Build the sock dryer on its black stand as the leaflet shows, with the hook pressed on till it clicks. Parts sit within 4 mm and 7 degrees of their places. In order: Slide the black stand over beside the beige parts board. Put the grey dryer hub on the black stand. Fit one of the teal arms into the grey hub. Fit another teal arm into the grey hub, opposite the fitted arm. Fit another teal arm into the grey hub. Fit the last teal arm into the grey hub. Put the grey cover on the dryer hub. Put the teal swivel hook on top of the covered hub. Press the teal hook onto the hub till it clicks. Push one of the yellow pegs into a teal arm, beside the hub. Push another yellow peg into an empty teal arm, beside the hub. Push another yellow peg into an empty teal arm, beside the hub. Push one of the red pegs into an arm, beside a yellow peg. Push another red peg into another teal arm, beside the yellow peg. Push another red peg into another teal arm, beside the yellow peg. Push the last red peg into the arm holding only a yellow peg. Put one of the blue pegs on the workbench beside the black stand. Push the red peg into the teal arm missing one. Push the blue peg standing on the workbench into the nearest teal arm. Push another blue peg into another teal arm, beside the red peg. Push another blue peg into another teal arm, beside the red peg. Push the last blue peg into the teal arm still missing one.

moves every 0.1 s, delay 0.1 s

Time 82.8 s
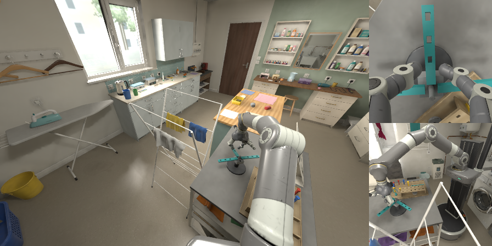C536 R604676418504600506600495501026t500474676i530624657m500523678r470624657e582570324

R512489454499509503500
R513502447499509504500
R515511443499510504500
R515514441499511504500
R515513441499511504500
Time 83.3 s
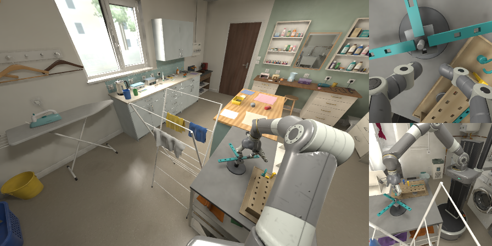C536 R611677389499600505598502481025t500475676i530624657m500523678r470624657e587555305

R515512441499511504500e510485468
R515513441499511505500
R515513442500510505500
R515513442500510504500
R515513441500511504500
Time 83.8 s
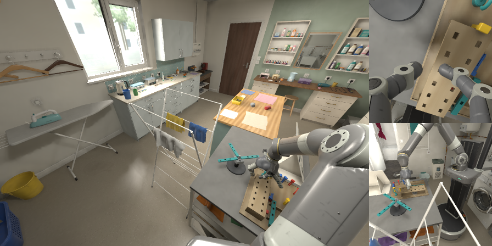C536 R619684356493600506592509462025t500475676i530624657m500523678r470624657e591547288

R515513441500511504500
R515513441500511504500e510496470
R514513443500510503500e511497470
R513512449501509503500
R510511460501508503500
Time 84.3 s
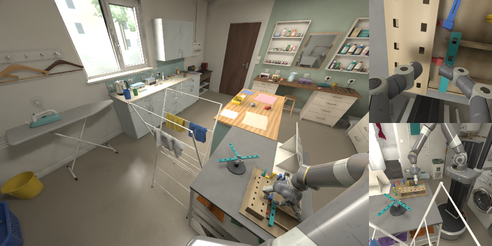C536 R628692322487599511580517443025t500475676i530624657m500523678r470624657e596545272

R506513474
R503515487499502501500
R501515496
R501512499
R500506500
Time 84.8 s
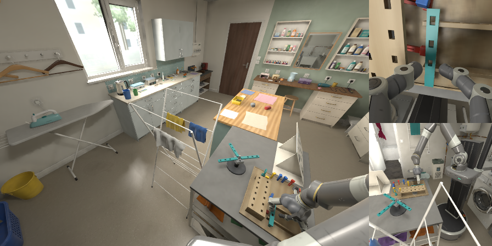C536 R629699317486598511578518441025t500475676i530624657m500523678r470624657e602548270

hold
hold
hold
R500508500
R499515500500500499500
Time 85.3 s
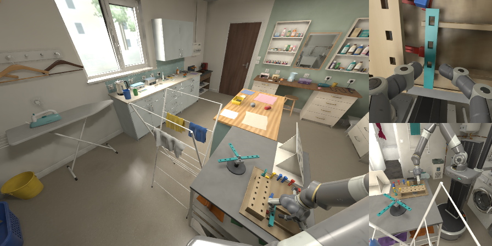C536 R629700317486598511578517441025t500475676i530624657m500523678r470624657e603549271

R501514499499500498500
R503508497498500497500
R505503496496500495500
R506501495495500493500
R505503496495500493500
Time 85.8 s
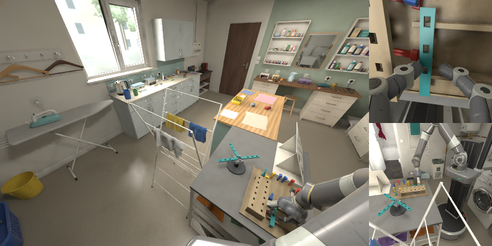C536 R631705315493600506579509440025t500475676i530624657m500523678r470624657e602550277

R503505498495500494500
R501508499496500495500t500499501
R499507501497500496500
R499502501498500497500
hold
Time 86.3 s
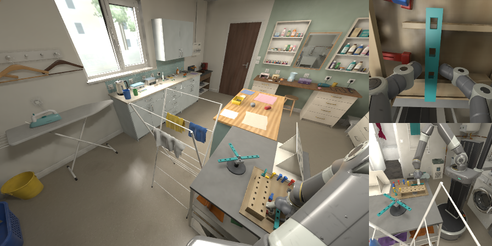C536 R632707315501600500580499440026t500474676i530624657m500523678r470624657e598550285

Rt500501500
R500500500
Rt500505500m500496500
Rt500506500m500495500
Rt500506500m500495500
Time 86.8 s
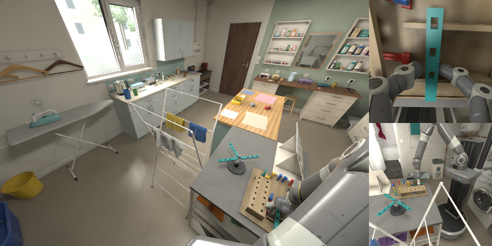C536 R632707315501600499580498440020t500478676i530624657m500521678r470624657e597550286

Rt500506500m500495500
Rt500506498i500500501m500491497r500499501
Rt500517492i500495505m500474488r500495504
Rt500527485i500493506m500459476r500493506
Rt500530484i500491508m500455473r500492506
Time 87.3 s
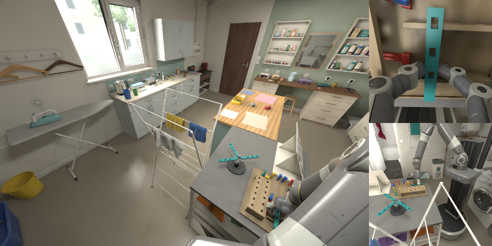C536 R632707315501600499580498440013t500482675i530620661m500519678r470620660e597550286

Ri500491507m500454472r500492506
R500498500i500493505r500492506
R500495500500499500500r500492505
R500489500500494500500i500495503r500492505
R499483500500488500500i500495503r500492505
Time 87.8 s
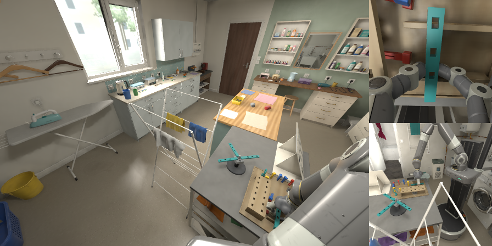C536 R632705315502600500582498443013t500483675i530609669m500519678r470608669e596548284

R499478501500479500500i500495503r500492505
R498475504500469500500i500495503r500492504
R497475507500465500500i500495503r500492504e493489479
R496477510500465500500e495492481
R496479514500465500500
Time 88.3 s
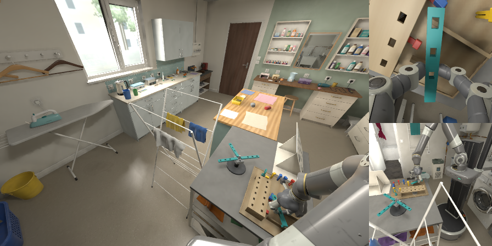C536 R630690319502600501600497503013t500483675i530602674m500519678r470596675e591542274

R494482518500464501500
R493486521500464501500
R493490523500464500500
R492493524500465500500
R491494525500465501500
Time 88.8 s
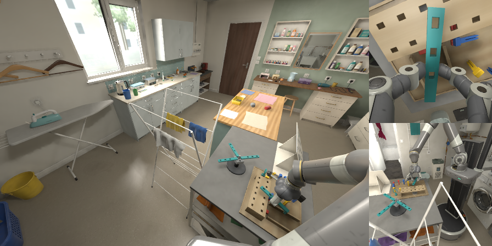C536 R626684330501600502579498562013t500483675i530601674m500519678r470596676e591541272

R492496525500464501500
R493496526500464500500e513508502
R492496526500465500500
R492496525500465501500
R491496525501465501500
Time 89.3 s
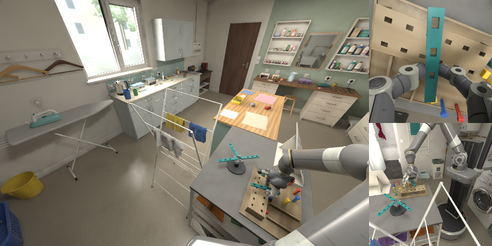C536 R622682344499600502520499598013t500483675i530601674m500519678r470596676e597546275

R492496525501465500500
R492495525500465500500
R491496526500465500500
R492496526500464500500e512513510
R492495526500464500500e512514510
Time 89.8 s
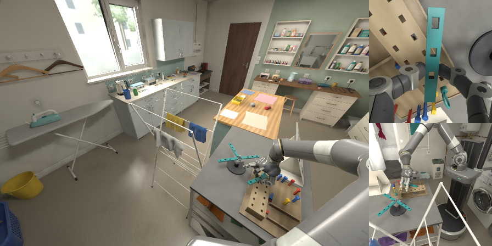C536 R617679358498600500453498588013t500483675i530601674m500519678r470596676e603552280

R492496526500465500500
R492496526500465500500
R492496526500465500500
R491496526501464500500
R491496526500465500500
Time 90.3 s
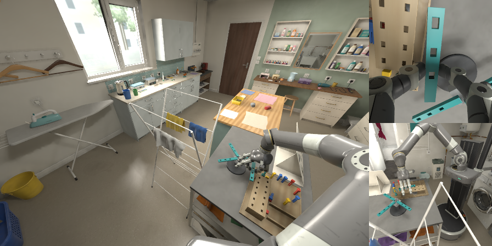C536 R613677373497600499407498537013t500483675i530601674m500519678r470596676e607559288

R491496525500466500500
R493497522500470500500e504513515
R495500517500476499500e504512512
R496506512501486499500e502510510
R497510508501494500500e502508508
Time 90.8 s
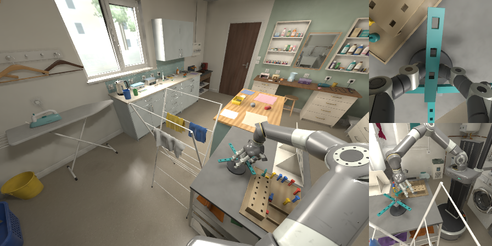C536 R609677384499600497401499488013t500483675i530601674m500519678r470596676e609566296

R499512503
R500511500
hold
R500501500t500528486m500453471r500499500
R500500500
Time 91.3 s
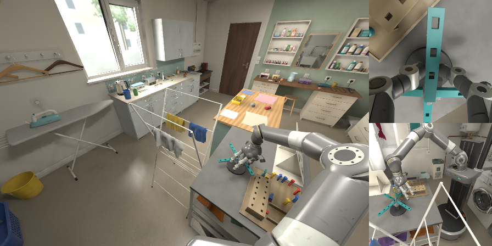C536 R609681384499600498401498486013t500483675i530601674m500519678r470595676e610568297

hold
hold
R501502499499499502500
R503505498498499504500
R503505498498500503500
R501504499
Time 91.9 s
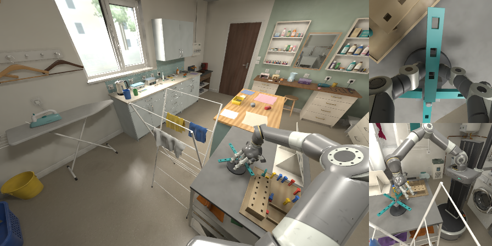C536 R609683384495600496401495485013t500483675i530601674m500519678r470594676e611571298

R499505500
R499506500
R501506501
R500504501
hold
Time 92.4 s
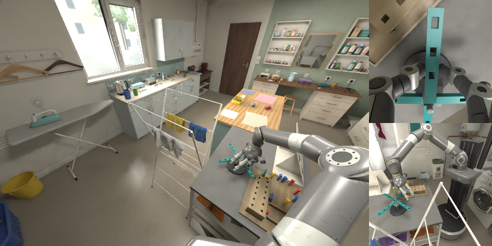C536 R609686384495600495401494486013t500483675i530601674m500519678r470594676e612572299

hold
hold
R501500498
R501500498499500500500
R500500499497500500500
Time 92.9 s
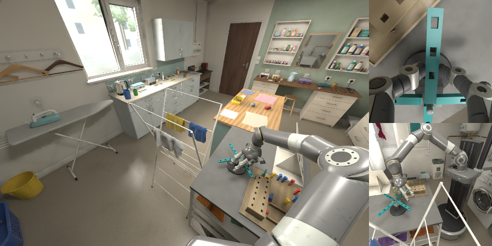C536 R609686384495600496401494485013t500483675i530601674m500519678r470594676e612572299

R500500500495500499500
R500499500496500499500
R500499500
hold
hold
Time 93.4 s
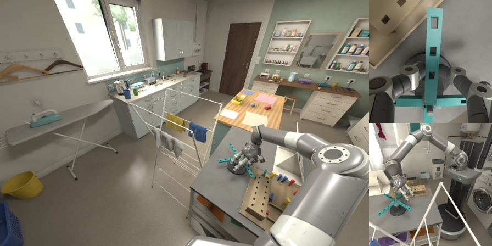C536 R609686384496599491401494486013t500483675i530601674m500519678r470594676e610573302

R500496499
R500491499
R500489499
R500490500
hold
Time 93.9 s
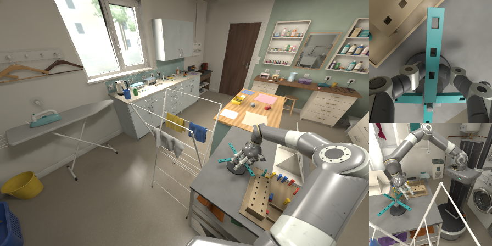C536 R609682384496599491401494486013t500483675i530601674m500519678r470594676e609571301

R500499500
hold
hold
R500502500502500501500
R500504499504500501500t500527487m500453470
R500505498
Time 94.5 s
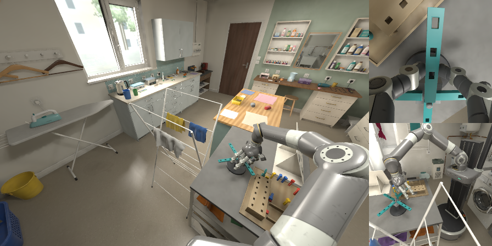C536 R609682384495600492401494486013t500483675i530601674m500519678r470594676e611571299

R499504500
R499505501500500501500
R500506500
R500505500
R500504501
